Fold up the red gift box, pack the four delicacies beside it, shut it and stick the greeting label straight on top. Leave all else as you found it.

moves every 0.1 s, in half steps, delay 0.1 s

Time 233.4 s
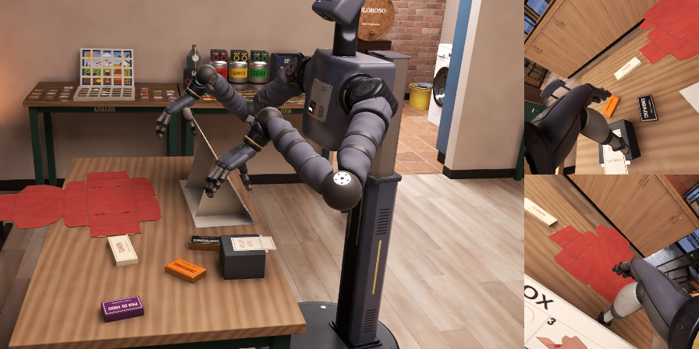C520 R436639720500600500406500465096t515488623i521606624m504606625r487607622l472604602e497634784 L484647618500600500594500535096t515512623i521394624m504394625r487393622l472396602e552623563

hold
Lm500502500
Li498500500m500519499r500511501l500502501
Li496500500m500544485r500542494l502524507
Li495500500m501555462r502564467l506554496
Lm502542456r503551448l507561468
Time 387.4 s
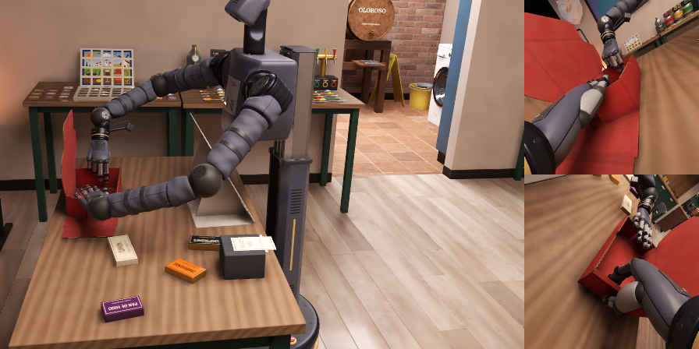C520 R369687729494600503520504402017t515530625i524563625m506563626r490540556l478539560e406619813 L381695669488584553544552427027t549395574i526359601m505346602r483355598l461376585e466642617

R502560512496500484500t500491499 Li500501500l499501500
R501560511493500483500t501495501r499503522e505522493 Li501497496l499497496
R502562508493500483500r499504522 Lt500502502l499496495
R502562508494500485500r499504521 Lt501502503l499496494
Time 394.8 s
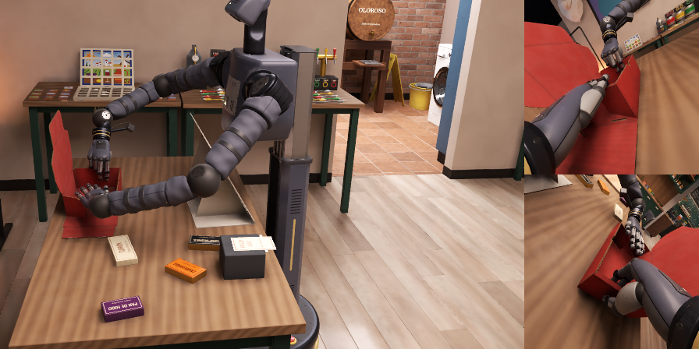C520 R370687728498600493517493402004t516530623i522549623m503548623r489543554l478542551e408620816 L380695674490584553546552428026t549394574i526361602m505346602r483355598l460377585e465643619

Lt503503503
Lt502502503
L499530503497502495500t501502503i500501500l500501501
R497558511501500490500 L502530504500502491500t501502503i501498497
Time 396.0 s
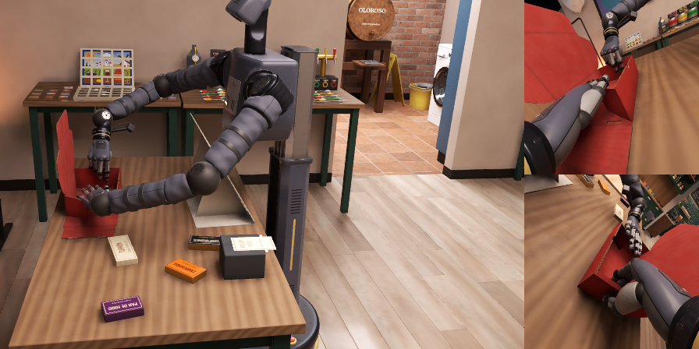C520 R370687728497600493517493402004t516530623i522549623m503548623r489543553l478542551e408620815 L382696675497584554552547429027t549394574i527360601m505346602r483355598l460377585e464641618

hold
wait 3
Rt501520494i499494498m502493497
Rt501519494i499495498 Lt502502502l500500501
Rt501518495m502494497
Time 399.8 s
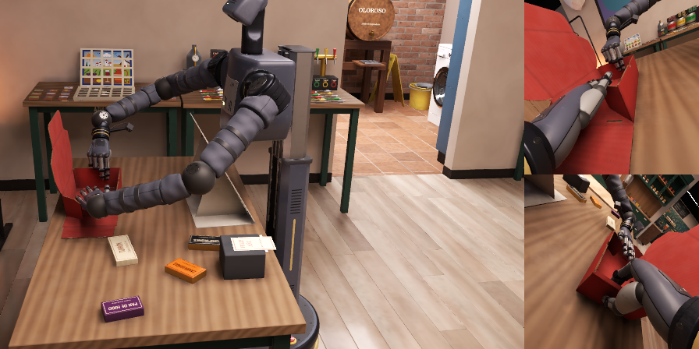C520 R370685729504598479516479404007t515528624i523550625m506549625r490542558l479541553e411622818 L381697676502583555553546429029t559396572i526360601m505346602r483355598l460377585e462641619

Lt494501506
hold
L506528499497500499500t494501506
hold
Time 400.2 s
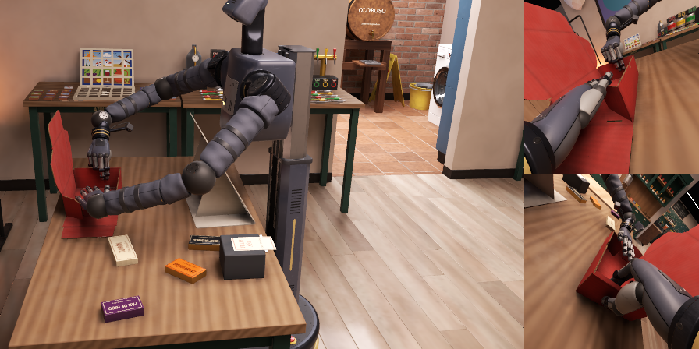C520 R370685728504598479516479404007t515527625i523550625m506549625r490542559l479541553e411622818 L382696676502583556553546429029t558396573i526360601m505346602r483355598l460377585e462641620

R496504497t502510498 L504524498496502502500
R497508499t503517495i499496498m499494496 L497510499497510511500t493501506
R498510501t503522493i498493497m499491495r500500499l500500499 L489496497495516521500t493501506
Rr500500498 L485488492493512524500t494501504
R499510498r500500498l500501498 L484484488493506524500
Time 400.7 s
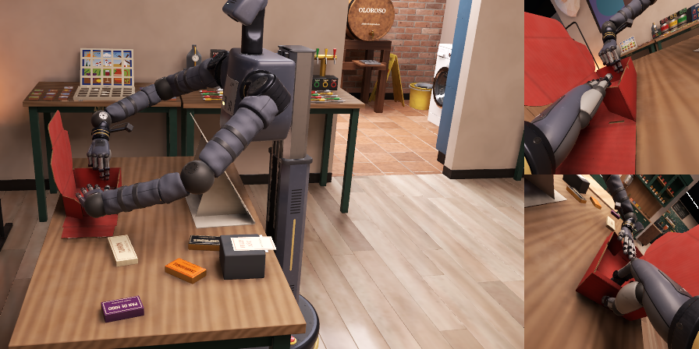C520 R370685729504598479516479404005t516529624i523549624m506548625r490543558l479541553e411622818 L380695675498584554543549424030t554397578i526360601m505346602r483355598l461377585e461640620

L487486484495504516500t497499500
Rm498491495 L491496480497504506500t496498499
L491498480496504502500t503498497
L491500482498504501500t506499497
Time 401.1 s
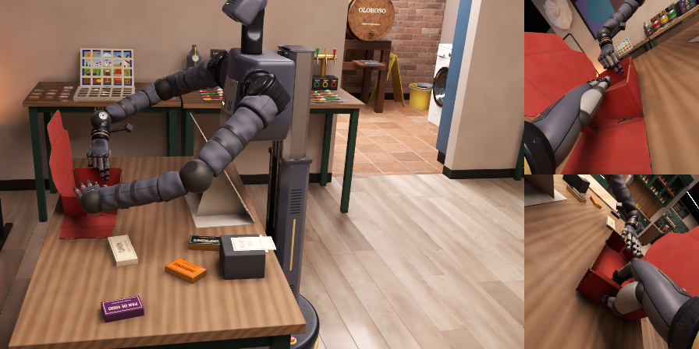C520 R370685728504598479516479404005t516529624i523549624m505549625r490543556l478542551e411622818 L377692671491586551535550421029t549396578i526360601m505346602r483355598l461377585e460639620

L494500489t506500497
L498502496500502500500
R501510502500502500500 Lt497498499
Lt501500500
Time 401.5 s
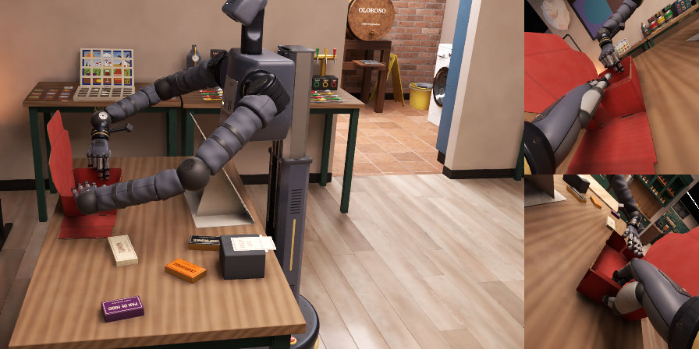C520 R370685728504598479516479404005t516530624i523549624m504549625r490543556l478542551e411622818 L376692669492586551533550420028t555396574i526359601m505346602r483355598l461377585e459638621

Lt501500500
Lt499500500
Lt499500500
L500500500t497499500
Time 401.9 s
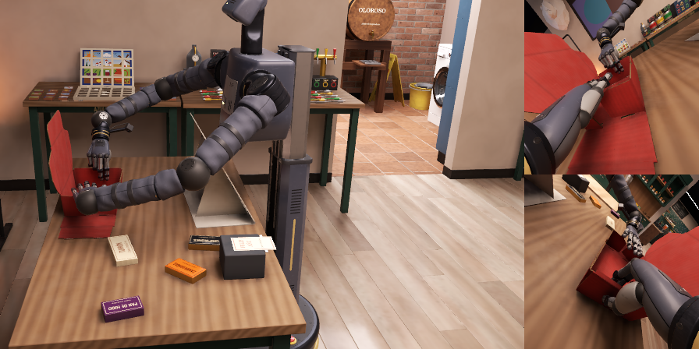C520 R370685728503598479516479404004t516530624i523549624m504549625r490543556l478542551e411622818 L376692669492586551533550420028t556396574i526359601m505346602r483355598l461377585e459638621

Rt501520494r500500499 Lt500500501
hold
Lt502501500i500501500
Li500497496
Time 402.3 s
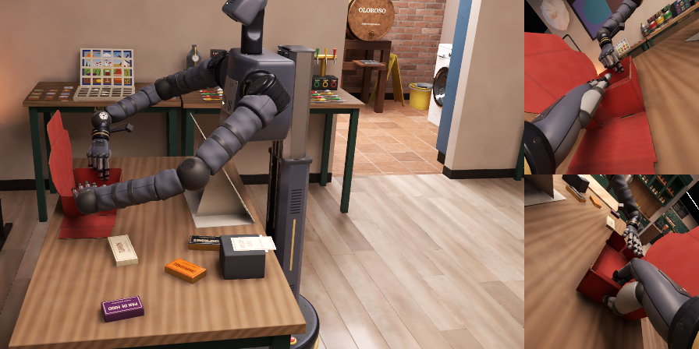C520 R370685728503598479516479404004t515530624i523549624m504549625r490543556l478542551e411622818 L377692669492586551533550420028t555396575i526360601m505346602r483355598l461377585e459638620

hold
Rt502526491i497490495m501488492 L498500501500500496500
Rt502527490i497489495m501487492 L496498505500498491500
L494496506501498488500
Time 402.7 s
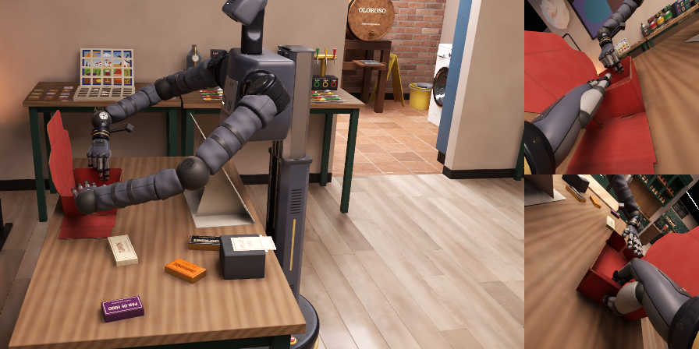C520 R370685728503598479516479404004t515530624i522549624m505548625r490543556l478542551e411622818 L376692670494586550535549420029t556396575i526359601m505346602r483355598l461377585e458638621

L494496506501498486500i500501500
L496502505501498488500i501497496
L499508503
L501512502
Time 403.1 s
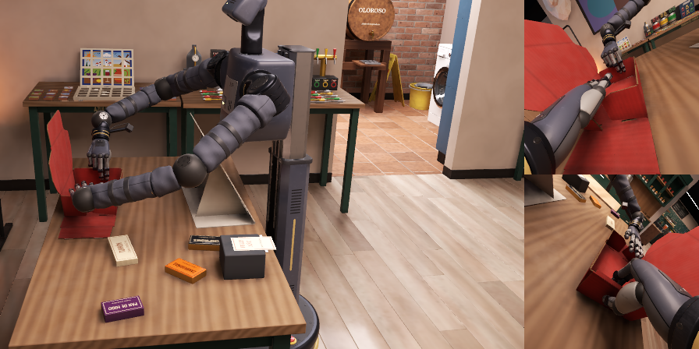C520 R370685728503598479516479404004t515530624i523549624m505548625r490543556l478542551e411622818 L376692671500586551540546421029t556397575i526360601m505346602r483355598l461377585e456637623

L503510501
L503508501i500501500
L504508500i500497496
L506510499
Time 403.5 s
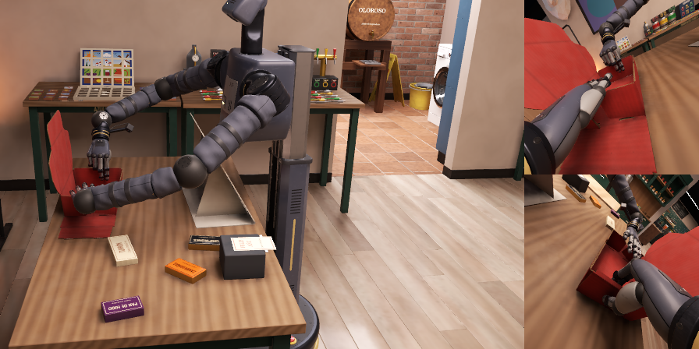C520 R370685728503598479516479403004t515530624i523549624m505548625r490543556l478542551e411622818 L377693671500586551540547421028t556397575i526361603m505346602r483355598l460377584e456638623

L507512501l499501501
L507512501
L509512500i500501500
L506506499499500503500i500497496l500501502e508498489
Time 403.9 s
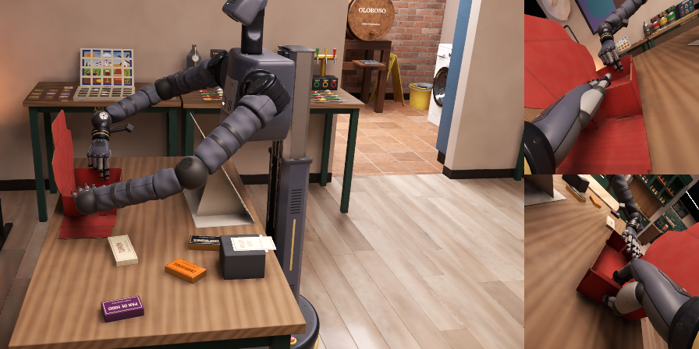C520 R370685728503598479516479404004t515530624i523549624m505548625r490543556l478542551e411622818 L378694671499586551539547421029t556396574i526360601m505346602r483355598l460377584e458639622

L503496496499500507500t499499500
L499490494497500515500
L494492494495500525500l501503503
L494498494497500524500l501500500
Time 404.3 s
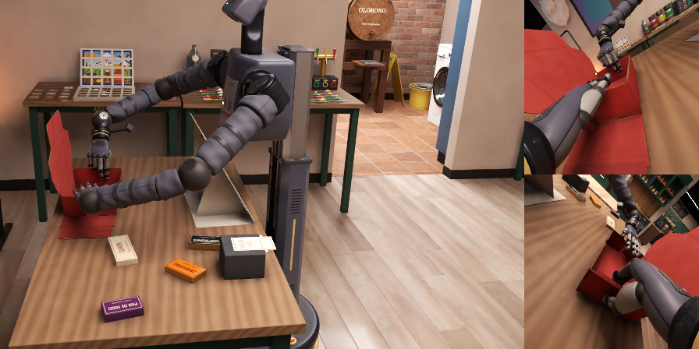C520 R370685728503598479516479403004t515530624i523549624m505548625r490543556l478542551e411622818 L377692670489587548533549420028t555396574i526359600m505346602r483355598l460378587e461639618

L496506497500500513500i500501500
L497510499i501497496l500498498
L496510500i501497496
L493510499t500501500l500500499
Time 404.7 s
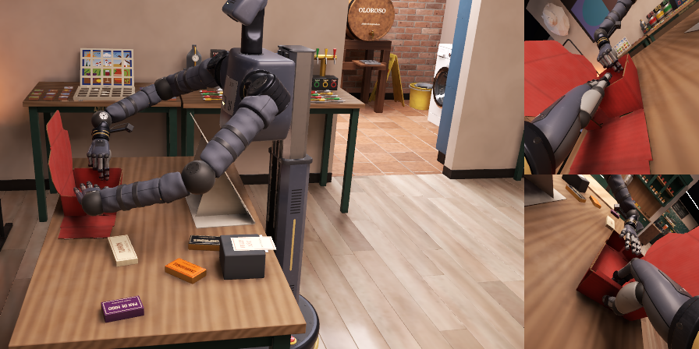C520 R370685728503598479516479403004t515530624i523549624m505548625r490543556l478542551e411622818 L377693670484586549530551420028t555395574i526360601m505346602r483355598l460377585e462640619

L493512499l499499498
L493514499t500501501l500500499
L495516498t502502502
L495516498t504502503
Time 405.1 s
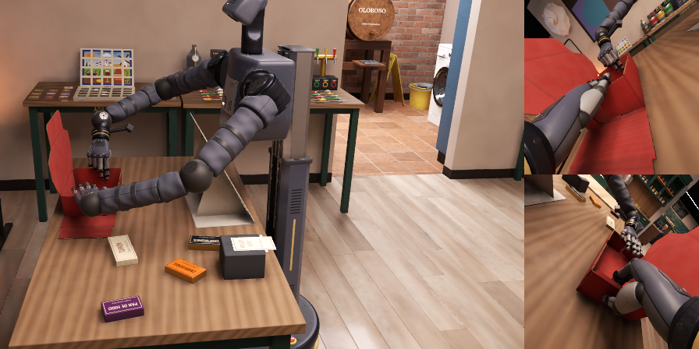C520 R370685728503598479516479404004t515530624i523549624m505548625r490543556l478542551e411622818 L375694670484586549531552420028t555395573i527360601m505346602r483355598l460377585e460640621

L493518499
L497516499498500496500t502502503
L503514501498500492500t500501503
L505512502499500489500
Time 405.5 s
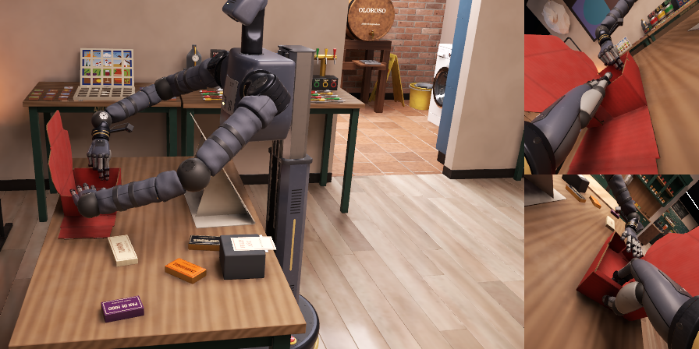C520 R370685728503598479516479404004t515530624i523549624m505548625r490543556l478542551e411622818 L375695670487586549532551420029t557396573i527360601m505346602r483355598l460377585e459640622

L507510501501500488500t499501503
L504510500500500491500t500502503
L502510499500500496500t500501502
Lt498500502
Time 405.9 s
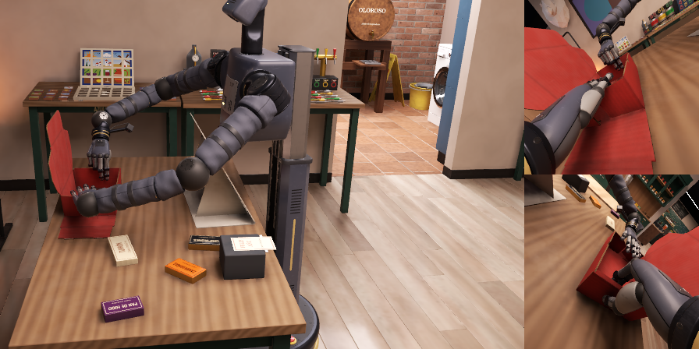C520 R370685728503598479516479404004t515530624i523549624m505549625r490543556l478542551e411622818 L376695670491586550535549420030t558397575i527360601m505346602r483355598l460377584e458639622

Lt499500501l499500501
Ri497488494
L500512500l500502502
Ll500503503
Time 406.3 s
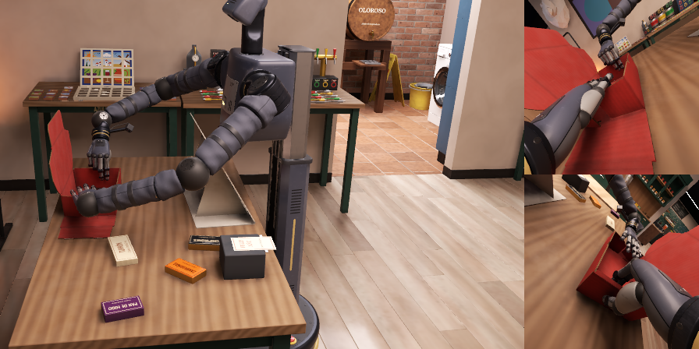C520 R370685728503598479516479404004t515530624i524549624m505548625r490543556l478542551e411622818 L376695670491586550535549420030t557397576i527360601m505346602r483355598l460376584e458639622

hold
Rt501521493i496491496m500490494 L503512501500500496500t499500500
Rt500517495i497493497m500492495 L504514503501500493500l500501501
Rt500514496i498494497m500493496 L506516503501500490500t499500500
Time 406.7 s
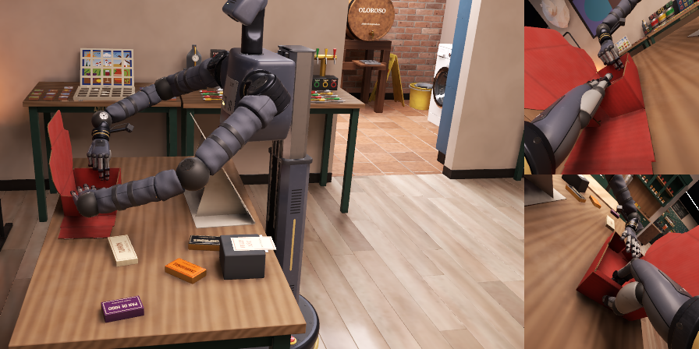C520 R370685728503598479515479403004t515530624i522549625m506549625r490543556l478542551e411622818 L376695670492586550535549421029t555396575i527359601m505346602r483355598l460377585e458639622

Rt500512497i499495498m500495497 L507518505501500488500l500501502
Rt499510497i499496498 L509520504500500487500t499500501l500502503
Rt499509498m500495498 L509522504500500487500t500500501l499502503
Rt499508498i499496498 L509524504501500486500t499500501i500501500
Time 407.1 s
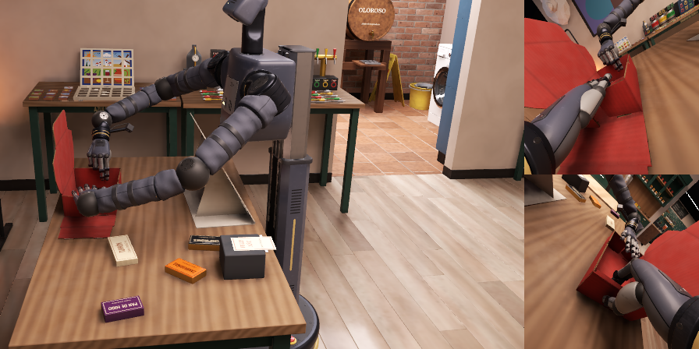C520 R370685728503598479515479404005t515529624i523550624m507549625r490543556l478542551e411623818 L377695671496586550538548421028t554396575i527359601m505346602r483355598l462376584e458639622

R498508501i499497499m499496498 L509528504500500484500t501500500i500497496l498503503
L508528502500500484500l497502503
Rt500507499 Lt502501500l497503503
Ri500497499r500500501 Ll497504505
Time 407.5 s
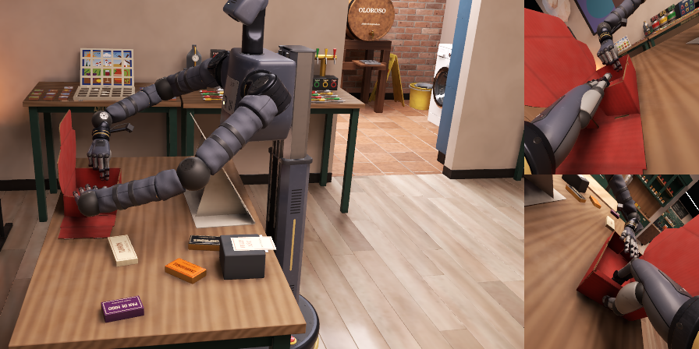C520 R370685728503598479515479404006t515529624i522550625m506549625r490543556l478542551e411623818 L378695672498586551539548421028t555395574i526359601m505346602r483355598l461375583e458639622

Lt502501501l497505505
Rl500500501
Rt501507498 Li500501500l497507507
Lt501501501i500497496l498507507
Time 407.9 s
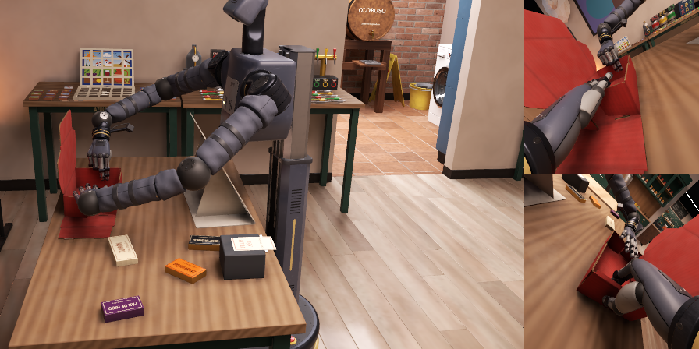C520 R370685728503598479515479404006t515529625i523550625m506550625r490543556l478542551e411623818 L378694672497586551538548421029t558397574i526360601m505346602r483355598l460378586e458639622

Ll497503502
Lt500501501
Ll499496494
Lt500502502i500501500l499496494
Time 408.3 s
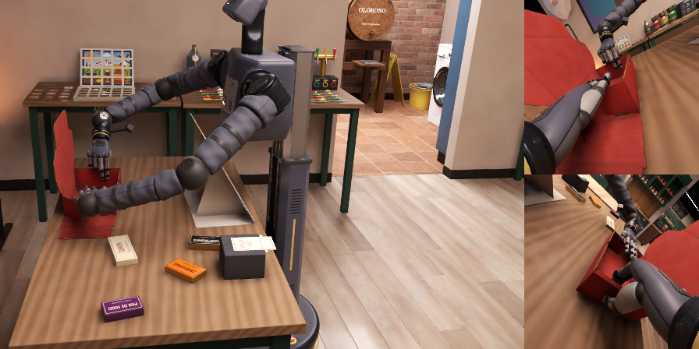C520 R370685728503598479515479404006t515529624i523550625m506549625r490543556l478542552e411623818 L378695671500586551541546421028t555395573i526359600m505346602r483355598l458383592e458639623

Lt501502503i501497496l500496494
R498510501t501511497i498495497m499494496 L505522504500502496500t502503503l500496494
R498512501501502497500t502513497i498494497m499492496 L502522504499502498500t503503503l501496494
R498514501t502515496i498493497m499491495 L499522503500502500500t502503503l501496493
